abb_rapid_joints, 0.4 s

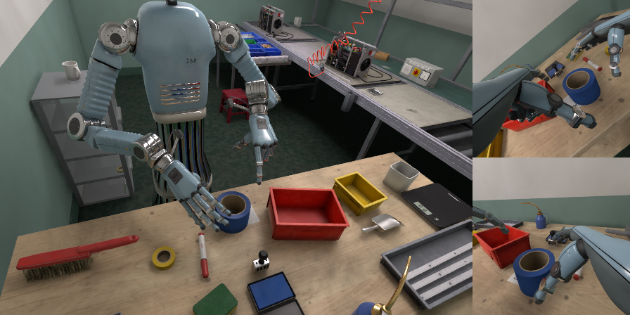R joints 15 31 -31 111 32 -41 52, 494 6 1003, -8 67 -74, 98 17 4, 108, tips 16 26 128, 26 178 116, 6 196 114, -18 202 93, -42 177 76. L joints 8 39 -12 137 27 -82 34, 430 166 1047, -6 -7 -100, -99 15 5, 84, tips 68 -22 116, 27 -183 112, 6 -63 69, -9 -58 64, -21 -58 56. Torso joints 535. Camera 1002 -168 1596, -70 33 -63, 36 93 8
T_ROB_R: MoveAbsJ [15.1,30.9,-30.7,110.7,32.2,-41.4,51.8], vmax, fine, tool0;
T_ROB_R: g_MoveTo 108.0;
T_ROB_R: Set_thumb [16.4,25.6,127.5];
T_ROB_R: Set_index [26.4,178.2,115.9];
T_ROB_R: Set_middle [5.6,196.5,113.9];
T_ROB_R: Set_ring [-18.3,202.4,93.3];
T_ROB_R: Set_little [-42.5,176.5,75.7];
T_ROB_L: MoveAbsJ [7.7,39.4,-12.3,136.7,26.9,-82.5,33.7], vmax, fine, tool0;
T_ROB_L: g_MoveTo 84.1;
T_ROB_L: Set_thumb [67.7,-22.2,115.6];
T_ROB_L: Set_index [26.7,-183.0,112.1];
T_ROB_L: Set_middle [6.2,-62.5,69.0];
T_ROB_L: Set_ring [-9.1,-58.4,63.7];
T_ROB_L: Set_little [-20.8,-57.7,56.3];
Set_torso [534.7];

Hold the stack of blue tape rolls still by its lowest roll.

T_ROB_R: MoveAbsJ [15.7,27.4,-32.9,104.2,30.4,-37.2,50.0], vmax, fine, tool0;
T_ROB_R: Set_thumb [16.5,25.3,127.5];
T_ROB_R: Set_index [26.1,177.3,116.1];
T_ROB_R: Set_middle [5.6,196.0,114.7];
T_ROB_R: Set_ring [-18.1,201.8,94.1];
T_ROB_R: Set_little [-42.5,176.0,76.3];
T_ROB_L: MoveAbsJ [4.6,37.8,-17.2,126.3,23.7,-72.3,28.8], vmax, fine, tool0;
T_ROB_L: g_MoveTo 83.7;
T_ROB_L: Set_thumb [67.9,-20.1,115.5];
T_ROB_L: Set_index [26.9,-182.5,111.9];
T_ROB_L: Set_middle [6.2,-62.2,69.6];
T_ROB_L: Set_ring [-9.5,-58.5,63.0];
T_ROB_L: Set_little [-19.9,-58.1,57.1];
